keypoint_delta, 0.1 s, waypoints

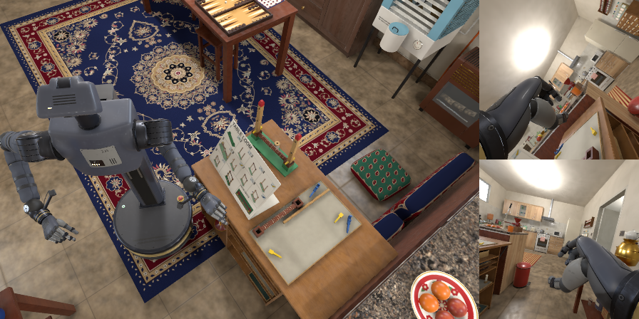R -657 1327 370, 77 58 -29, 29 -71 -65, 31, tips 15 15 124, 15 79 125, 7 44 74, -10 40 66, -21 39 60. L -16 1287 430, 71 54 -45, -22 78 58, 15, tips 15 -26 124, 15 -68 126, 7 -43 74, -10 -40 66, -22 -39 60. Base. Camera 1499, 4 87 50, 100 -4 0

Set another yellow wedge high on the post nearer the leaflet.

R501500500500497497498503503t500500500i500500500m500500500r500500500l500500500 L522496486501502506506508517t500500500i501500499m500500500r500500500l501500500 B500500500
